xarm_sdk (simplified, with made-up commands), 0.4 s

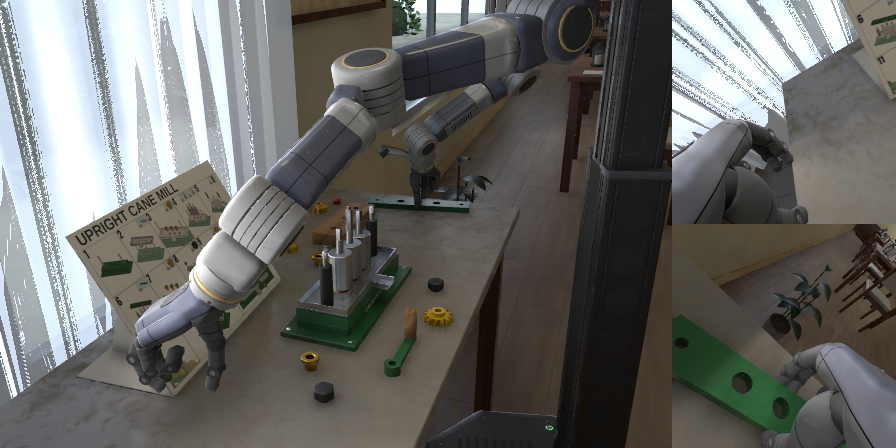R 283 -457 16, 0 0 -100, -9 -100 0, 44, tips 15 17 124, 23 76 125, 6 76 125, -10 40 62, -21 40 56. L 519 635 193, 0 0 -100, -100 0 0, 45, tips 15 -17 125, 24 -76 126, 6 -76 125, -10 -41 66, -21 -39 59. Base. Camera 241 1200 622, 15 -91 -37, -99 -15 -3
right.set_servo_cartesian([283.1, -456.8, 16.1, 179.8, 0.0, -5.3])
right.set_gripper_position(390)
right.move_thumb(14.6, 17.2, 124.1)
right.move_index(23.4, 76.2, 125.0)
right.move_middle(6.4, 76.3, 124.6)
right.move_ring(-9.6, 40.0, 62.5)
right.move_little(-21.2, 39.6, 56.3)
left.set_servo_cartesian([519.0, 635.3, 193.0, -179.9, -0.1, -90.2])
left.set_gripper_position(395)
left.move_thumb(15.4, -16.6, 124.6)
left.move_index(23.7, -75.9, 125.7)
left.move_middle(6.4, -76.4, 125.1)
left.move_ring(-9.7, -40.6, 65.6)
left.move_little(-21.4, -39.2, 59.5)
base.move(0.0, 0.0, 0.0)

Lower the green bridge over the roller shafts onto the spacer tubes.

right.set_servo_cartesian([282.8, -457.6, 23.4, 179.8, 0.0, -5.3])
right.set_gripper_position(259)
right.move_thumb(17.7, 49.8, 115.0)
right.move_index(21.8, 58.6, 121.1)
right.move_middle(6.2, 60.8, 120.6)
right.move_ring(-9.6, 40.5, 58.2)
right.move_little(-20.4, 40.5, 53.3)
left.set_servo_cartesian([518.9, 635.0, 193.4, -179.8, -0.1, -90.2])
left.set_gripper_position(396)
left.move_thumb(15.3, -16.9, 124.5)
left.move_index(23.6, -75.9, 125.3)
left.move_middle(6.3, -76.8, 125.0)
left.move_ring(-9.8, -40.3, 65.7)
left.move_little(-21.3, -39.2, 59.0)
base.move(-0.1, 0.1, 0.0)
